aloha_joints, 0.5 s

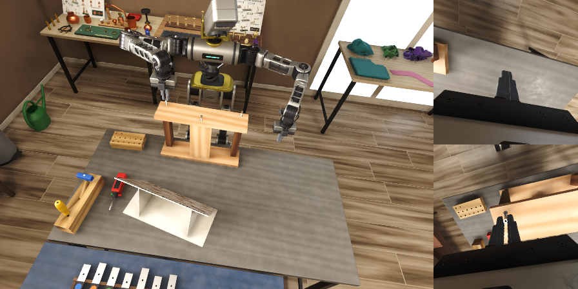R joints 122 41 -102 92 114 -98 53, 448 -195 1122, 0 0 -100, 4 100 0, 9. L joints 96 69 -106 88 92 -80 19, 450 420 911, 0 0 -100, 0 100 0, 0. Torso joints 407. Base. Camera 1349 70 1921, -63 1 -78, -8 99 8
[1.682, 1.204, -1.851, 1.544, 1.612, -1.394, 0.331, 0.00, 2.123, 0.717, -1.781, 1.614, 1.991, -1.716, 0.923, 0.08, 0.407, 0.000, 0.000, 0.000]

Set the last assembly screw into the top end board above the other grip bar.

[1.681, 1.203, -1.851, 1.543, 1.613, -1.394, 0.331, 0.00, 2.101, 0.728, -1.787, 1.638, 1.972, -1.691, 0.930, 0.00, 0.407, 0.000, 0.000, 0.000]
